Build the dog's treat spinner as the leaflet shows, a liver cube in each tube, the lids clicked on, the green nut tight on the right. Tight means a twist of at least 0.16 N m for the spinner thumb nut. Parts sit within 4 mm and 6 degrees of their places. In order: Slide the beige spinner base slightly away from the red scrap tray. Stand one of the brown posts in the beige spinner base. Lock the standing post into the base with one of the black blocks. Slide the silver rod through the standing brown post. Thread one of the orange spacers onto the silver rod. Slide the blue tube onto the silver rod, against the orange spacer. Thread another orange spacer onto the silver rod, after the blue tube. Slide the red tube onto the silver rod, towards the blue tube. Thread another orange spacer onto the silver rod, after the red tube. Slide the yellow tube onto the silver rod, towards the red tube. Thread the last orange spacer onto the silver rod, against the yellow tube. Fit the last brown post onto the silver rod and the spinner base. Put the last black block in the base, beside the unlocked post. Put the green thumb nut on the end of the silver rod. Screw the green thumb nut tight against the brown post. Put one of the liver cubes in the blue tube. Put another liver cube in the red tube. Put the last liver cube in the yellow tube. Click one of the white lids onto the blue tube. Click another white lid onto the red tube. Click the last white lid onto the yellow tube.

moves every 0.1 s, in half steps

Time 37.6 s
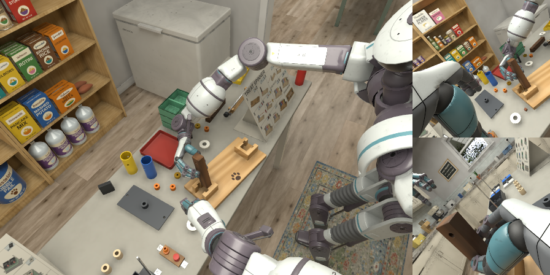C549 R481736409570523433431499428024t522532653i534576655m508576654e542659498 L489687329490598518557521421107t522506654i530379655m506379655e597616233

R505498494509500508500
R505498494509500508500
R507498494509500508500
R507502494506500507500
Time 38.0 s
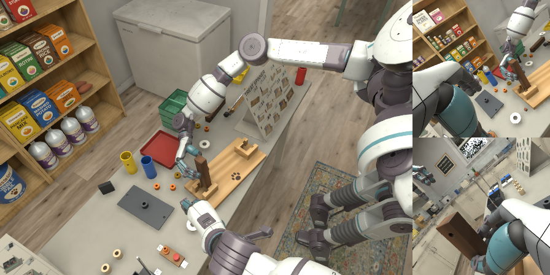C549 R482736407569531434431500428024t522532653i534576655m508576654e542654499 L489687329490598518557521421107t522506654i530379655m506379655e597616233

R505504494506500507500
R505508496
R501502498503498503500
R500502500
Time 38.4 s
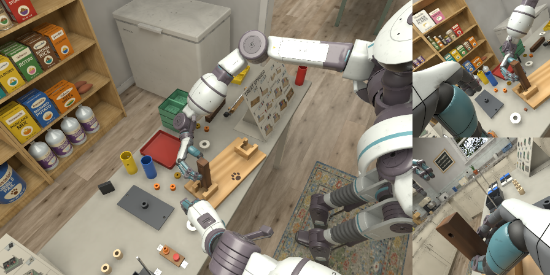C549 R483737407568535435431500428024t522532653i534576655m508576654e542652499 L489687329490598518557521421107t522506654i530379655m506379655e597616233

hold
hold
R500514500
R502530501
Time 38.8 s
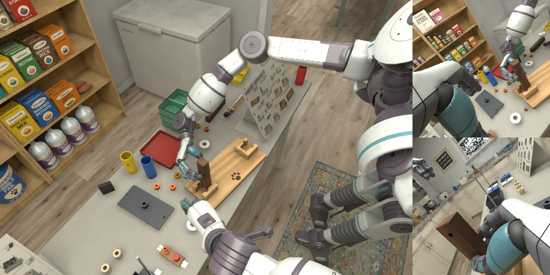C549 R483738407568535436431500427024t522532653i534576655m508576654e542653498 L489687329490598518557521421107t522506654i530379655m506379655e597616233

R504538501501500498500
R503530503
R503518503
R505512503
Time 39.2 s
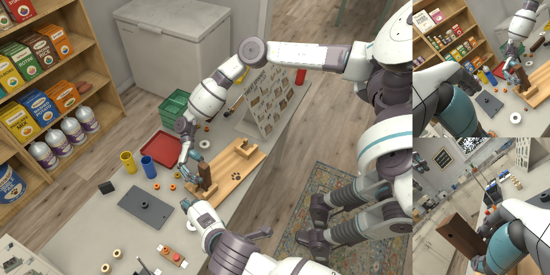C549 R484745407568535436431501427024t522532653i534576655m508576654e542657497 L489687329490598518557521421107t522506654i530379655m506379655e597616233

R502504501
R501504502501500502500
hold
hold
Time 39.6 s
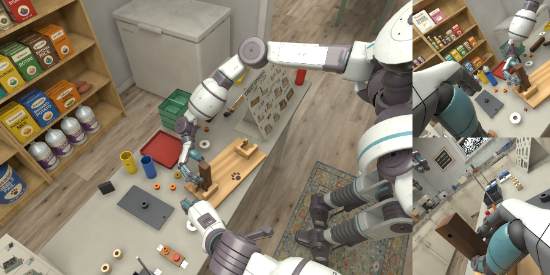C549 R484745407568535435431499427024t522532653i534576655m508576654e542658498 L489687329490598518557521421107t522506654i530379655m506379655e597616233

hold
Li499498500m500508499
Lt500503499i497496499m500534490
Lt500506499i494493499m501559465
Lt500507498i493494498m502555446
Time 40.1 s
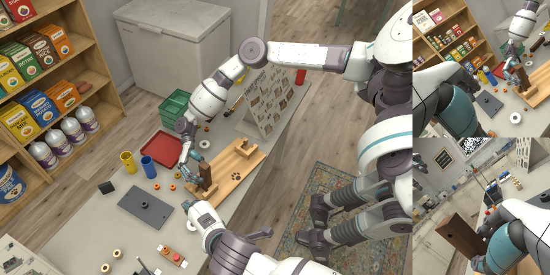C549 R484745407568535435431499427024t522532653i534576655m508576654e542658498 L489687329490598518557521421094t522508653i526375654m506414643e597616233

Lt500505499i495496499m502532454
hold
Lm501503491
Lm500500494
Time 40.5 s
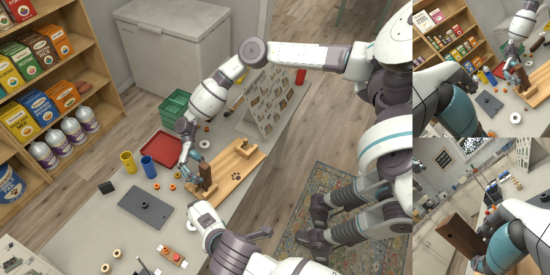C549 R484745407568535435431499427024t522532653i534576655m508576654e542658498 L489687329490598518557521421085t521514652i522371653m508446597e597616233

Rt501520495i499490497m500490495 L495502504t500494501i500501500
Rt500507499i500497499m500496499 L476510518506498498500t500490501i500505501
Rt500499500i500501500m499500500 L453522533513494496500t500488501i500507502
Rm499500500 L430532546519490494500t500494500i500509501
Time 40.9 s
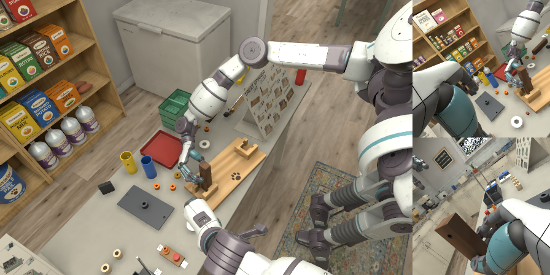C549 R484745407568535435431500428026t522530653i534577655m509577655e542658498 L485689332491597522559523423073t522504653i522375654m508445593e592622233

R498502501499500498500t500499500i499501500m500501500 L420538553524486495500t500494500i500508501
L415538557526484495500
R501500502t500498500i500503500m500503500 L415536558525482495500t500498500
Rt500494499i500508499m500509499 L415536558523482493500t500493501i500506501m500500499
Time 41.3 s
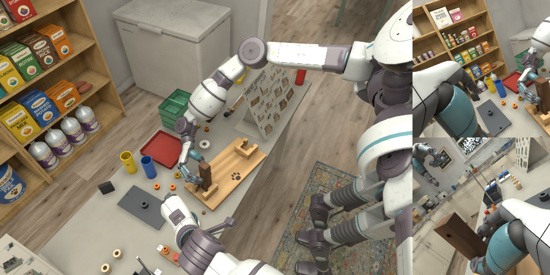C549 R484745408568535435431500428029t522529653i533579655m509579655e542658498 L468696344493592537568532434064t522499653i522383655m508445593e577650235

R499498502t499492499i500512499m500513499 L415536558521480492500t499500500i500501500m501500500
R490494509t499494500 L413538559521478492500t500499500
R478490519t500498500i500506500 L413540559518478490500t500495500i500504500m500500499
R468484532500502500500t500502500 L413540559516478489500t500488501i500511501m500501496
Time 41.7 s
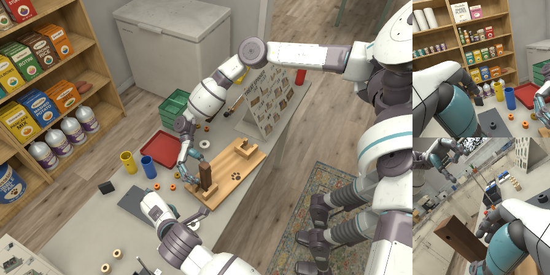C549 R482744409568535435431500427049t521521653i534590654m509591654e542658497 L451704356494587550578535449060t522496653i522385655m509445593e563677246

R458474542498506499500t500503500 L413538559513476488500t500502500i500500499m499500500
R455456551492520494500 L413540559511474486500i500496499
R458440556484534488500 L413540559511474486500t500509499
R465432558480544483500 L415540558509474487500m500500501
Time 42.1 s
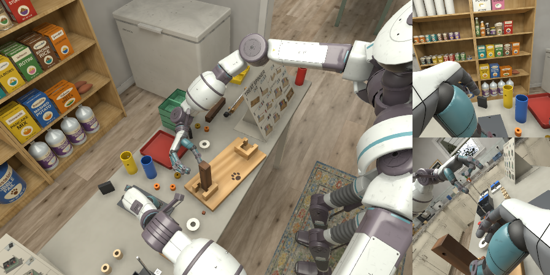C549 R472735418560529426422499437046t521524653i534591654m509592654e545656504 L433712368494582556589530466061t521497653i522386654m508446592e550692261

R474432554481550477500 L415540557509472487500e442540578
R481434549481550472500 L415542557506470486500
R486436546481550470500 L414540555506470486500
R490440545480548468500 L414544555507468488500
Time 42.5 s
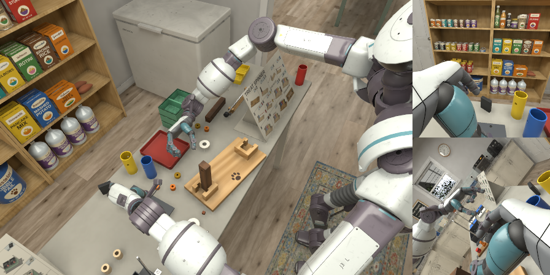C549 R467721428535509407406509466046t521524653i534591654m509592654e556650522 L415720380493580560597520485062t522498653i522386654m508446593e538700279

R492442544477546465500 L413546553507466488500
R494444543477542463500 L416546554505466488500
R500450542476540461500e562482561 L416546554505464488500
R504452541476536461500 L418552555505464488500
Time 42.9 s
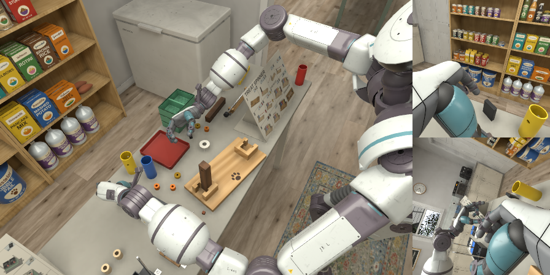C549 R464708437504488401405531492046t521524653i534591654m509592654e570646537 L398730391487577562599510508062t522498653i522386654m508446593e529707299

R507454538474534460500 L420554555505464488500
R509458537469532459500 L426560553503464491500e465508615
R513462536467528460500 L432562551502466493500
R515464535465526460500 L447558541499472496500
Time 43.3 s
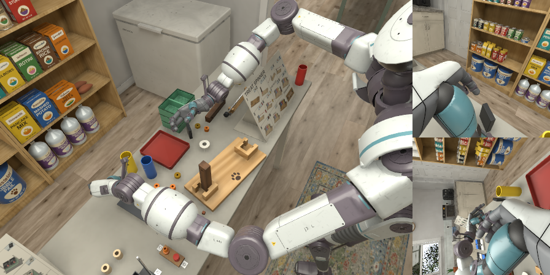C549 R464699445476471407418557503046t521524653i534591654m509592654e583646547 L382742401479576561595501531062t522498653i522386654m508446593e521709323

R518466534463524461500 L461544530499478496500
R520470534461522461500e556510534 L479524514
R522470531460520464500e550502529
R524472531458520464500e547492526 L499500496
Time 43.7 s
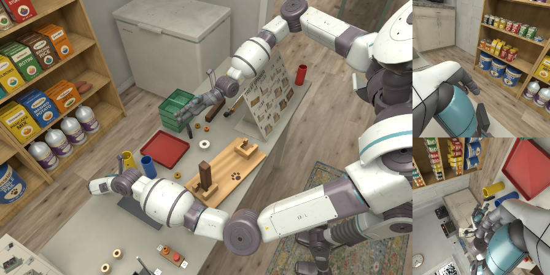C549 R467692453452458423437578497046t521524653i534591654m509592654e594648554 L377748406475577559592499540062t522498653i522386654m508446593e519709333

R526474530458520464500
R526476532456520465500
R527480536455520467500
R527482536455520467500
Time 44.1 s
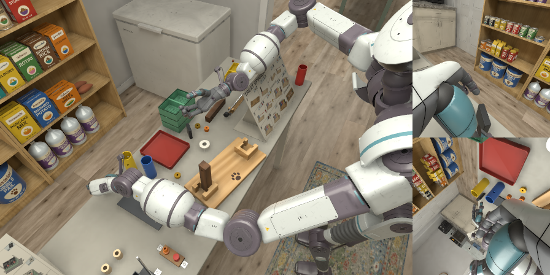C549 R471687459433453442454587481046t521524653i534591654m509592654e603644559 L377748405475577559592499540062t522498653i522386654m508446593e519709333

R527480536455520469500e537472514
R529480535454522470500e540470515
R530482537454522470500e542474515
R533488540454522470500e541478511
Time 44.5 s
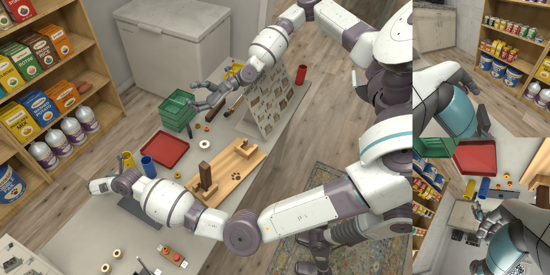C549 R477684469414457473471585456046t521524653i534591654m509592654e611639561 L377748405475577559592499540062t522498653i522386654m508446593e519709333

R533486540454524472500e543478512
R533486542454526472500e545480512
R534490544455526474500e545484510
R534486544455526476500
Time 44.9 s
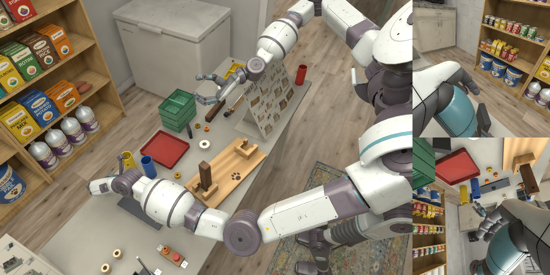C549 R484682479404471501477572434046t521524653i534591654m509592654e621635564 L377748405475577559592500540062t522498653i522386654m508446593e519709333

R538492545455528474500
R538494545455528474500
R539492547455530476500
R541492546455530476500e560502512
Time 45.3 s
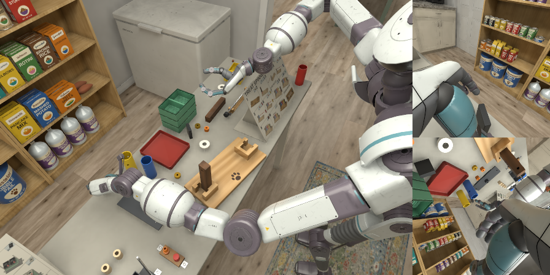C549 R491681488403490523475555420046t521524653i534591654m509592654e631632566 L377748405475577559592500540062t522498653i522386654m508446593e519709333

R543494548455530476500
R543496548455530476500
R544494550454532478500
R547498547454532478500
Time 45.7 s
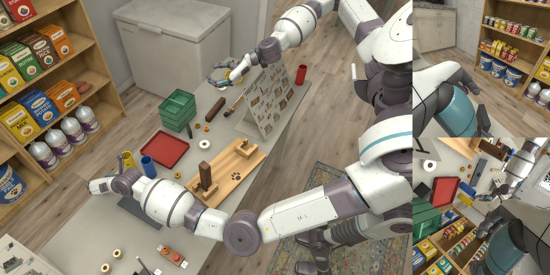C549 R501681500413521544463530412046t521524653i534591654m509592654e644633567 L377748405475577559592500540062t522498653i522386654m508446593e519709333

R548500548456532478500e561522503
R549498546456532478500
R552500547454532478500
R551500545454532478500
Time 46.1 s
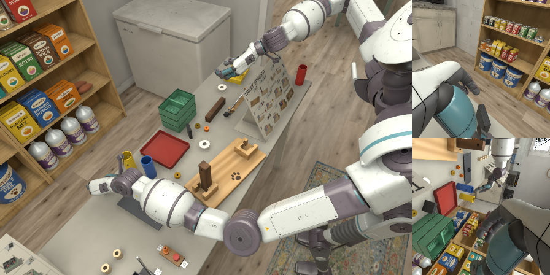C549 R512682510429549551446509416046t521524653i534591654m509592654e657637568 L377748405475577559592500540062t522498653i522386654m508446593e519709333

R552502543452530479500
R552500541452530479500
R554502542452530479500
R556502542454528478500
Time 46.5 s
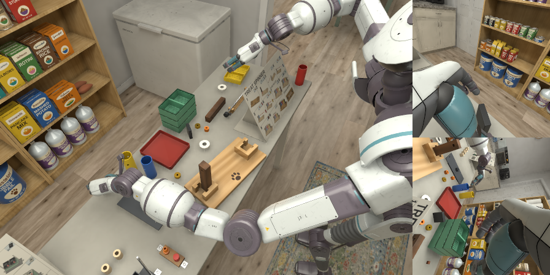C549 R524684518449575542430492429046t521524653i534591654m509592654e670643567 L377748405475577559592500540062t522498653i522386654m508446593e519709333

R559502539452526479500
R561502536450524477500
R560502534450522477500
R560502532450520477500
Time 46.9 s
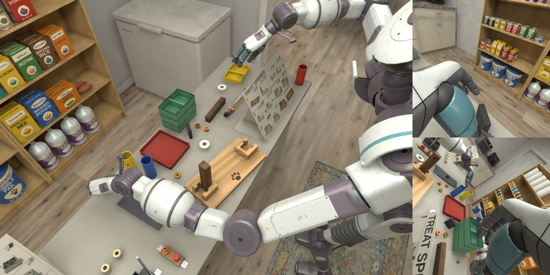C549 R536685524465591523418483445046t521524653i534591654m509592654e683650564 L377748405475577559592500540062t522498653i522386654m508446593e519709333

R560502532450518477500e553540482
R552502526457514481500e541538484
R539500520467510487500
R520500511481506491500
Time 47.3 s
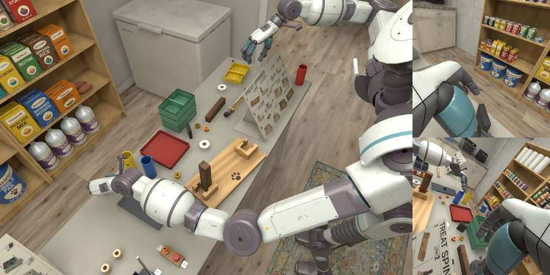C549 R548685529479598495410479461046t521524653i534591654m509592654e692657560 L377748405475577559592500540062t522498653i522386654m508446593e519709333

hold
hold
hold
L490512501500498500500t500497500i500503500
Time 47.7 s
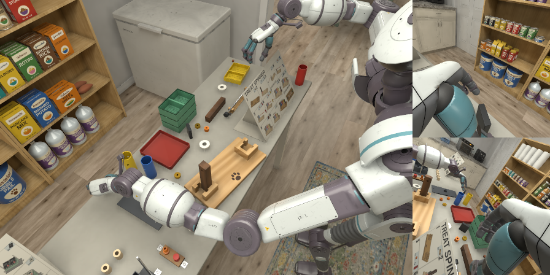C549 R549685529482598490409480464046t521524653i534591654m509592654e692657560 L377748405475577559592500540062t522498653i522386654m508446593e519709333

L480526504t500494500i500506500
L478538509t500494500
L481540512t500494500i500506500
L487538512t500495500i500506500
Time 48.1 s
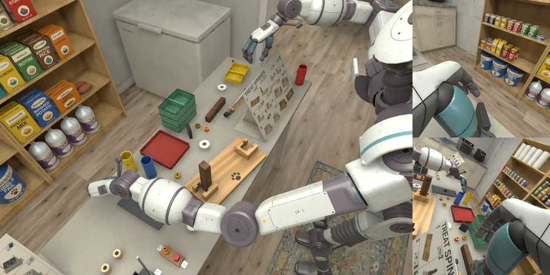C549 R549685529482598490409480464046t521524653i534591654m509592654e692657560 L373755407475577559591499541053t522492653i522392654m508446593e517707340

L495532510t500495500i500506500
L499518504t500495500i500506500
Lt500495500i500505500
L500500500t500495500i500505500
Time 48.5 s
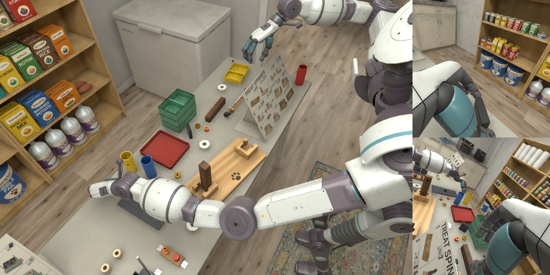C549 R549685529482598490409480464046t521524653i534591654m509592654e692657560 L372759408474577559591499541044t522487653i522399654m508446593e517707344

L500502500500498500500t500496500i500505500
Lt500496500i500505500
Lt500496500i500505500
Lt500496500i500504500
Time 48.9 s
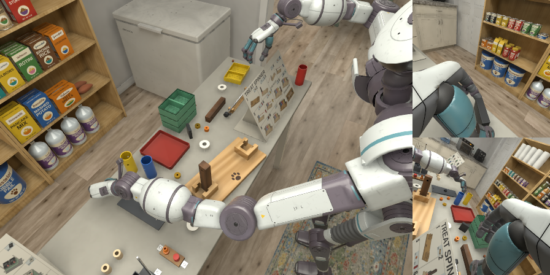C549 R549685529482598490409480464046t521524653i534591654m509592654e692657560 L372759408474577558591500542036t522482653i522405654m508446593e517707344

Lt500496500i500504500
Lt500501500i499500500
Lt500495499i500506499m500500499
Lt500488498i501512498m500501496
Lt501484498i502516498
Li502515498m500500496
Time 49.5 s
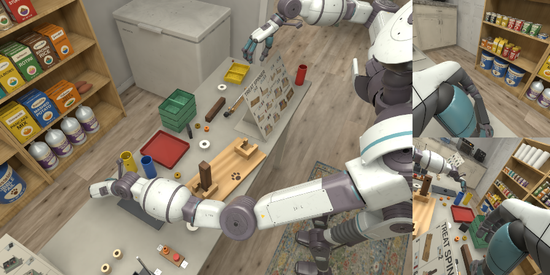C549 R549685529482598490409480464046t521524653i534591654m509592654e692657560 L372759408474577558591500542032t521479653i522408654m508446590e517707344

Lt501483498i502517497m500500496
Lm501500496
Lm501500496
L500494500m500500496
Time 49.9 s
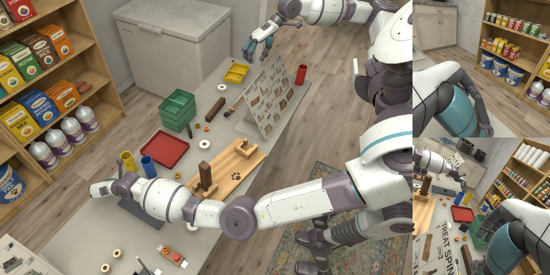C549 R549685529482598490409480464046t521524653i534591654m509592654e692657560 L372759408474577558591500542031t521479653i522408654m509446585e517707344

L500468500
L506438498500504500500m500500496e496492466
L534422494503512495500e503500432
L567432488503524491500e515510408
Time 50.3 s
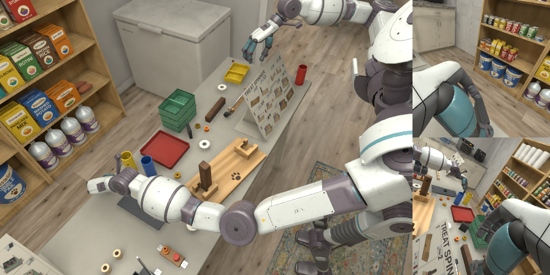C549 R549685530482598490409480464046t521524653i534591654m509592654e692658560 L374749408476577559592499539031t521479653i522408654m509446580e517706337

L594452485504532486500m500498498e524518399
L604466486506538486500e529514402
L609480487506540486500
L609484487507542488500
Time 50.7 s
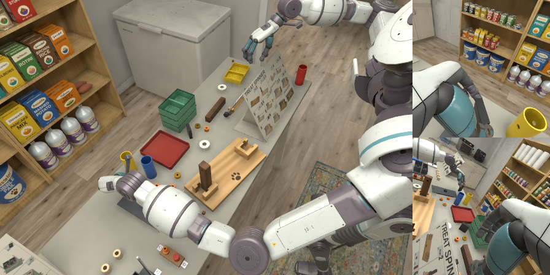C549 R549685529482598490409479464046t521524653i534591654m509592654e692658560 L396741406497576565598490517032t521479653i522408654m509444578e523710317

L610486484505542490500
L609488482505542490500
L609488480506542492500
L609490482508542493500e534504438
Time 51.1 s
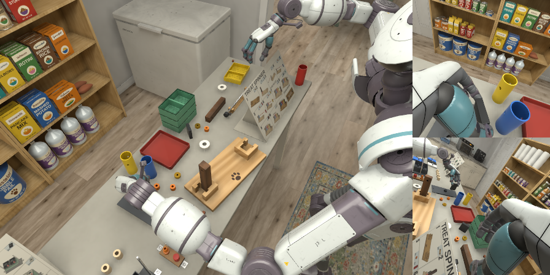C549 R549685529482598490409479464046t521524653i534591654m509592654e692658560 L419739403519574564598484489032t521479653i522408654m509444578e531712303

L609490482509542495500
L611490480509542495500
L611492480510542497500
L611492482510542497500
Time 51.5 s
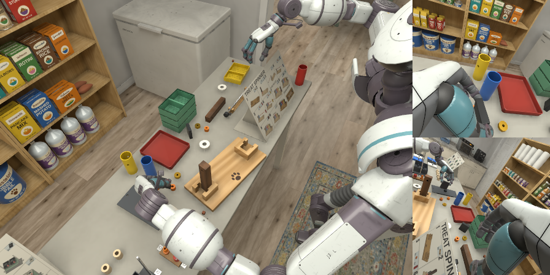C549 R549685529482598490409480464046t521524653i534591654m509592654e692658560 L443737399538571560591484461032t521479653i522408654m509444578e539714291

L612492484510540499500
L610494484511540501500
L608500491513538500500
L602506499512532499500e536512473
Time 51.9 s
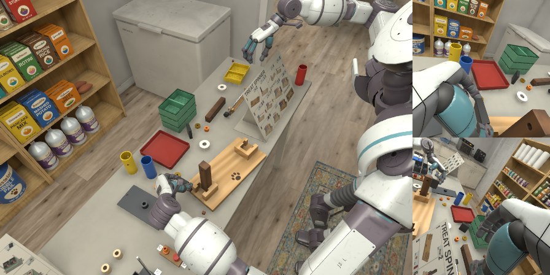C549 R549685529482598490409480464046t521524653i534591654m509592654e692658560 L463736396550568553579488440032t521479653i522408654m509444578e547716283

L581516512508522500500
L554520521504512499500
L528516519
hold
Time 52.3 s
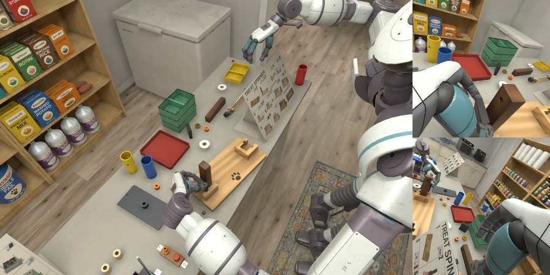C549 R549685529482598490409480464046t521524653i534591654m509592654e692658560 L479739399557566549571491430032t521479653i522408654m509444578e551719281

hold
hold
L500500500
L501504502
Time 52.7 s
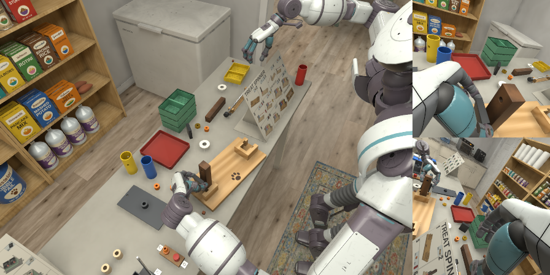C549 R549685529482598490409480464046t521524653i534591654m509592654e692658560 L479739399557565549571491430032t521479653i522408654m509444578e551719281

L501508504499500498500
L503512503
L503512503
L503512503
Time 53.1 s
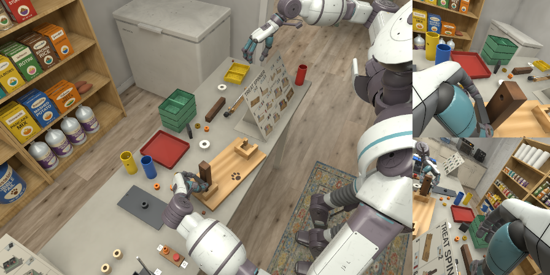C549 R549685529482598490409480464046t521524653i534591654m509592654e692658560 L479741400558565549571490430032t521479653i522408654m509444578e552720281

L501512502
L498508501
L494504502498500501500
L497502503497500503500
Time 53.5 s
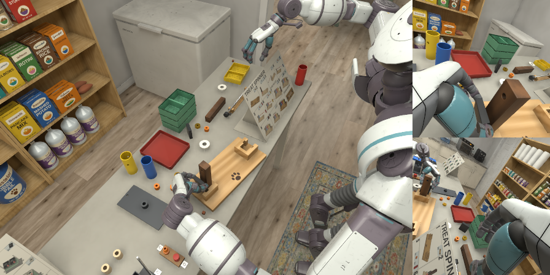C549 R549685529482598490409480464046t521524653i534591654m509592654e692658560 L479743400558566549571490430032t521479653i522408654m509444578e552720282

L501502502497500505500
L504502501498500507500
L505502503498500509500
L507502502497500509500
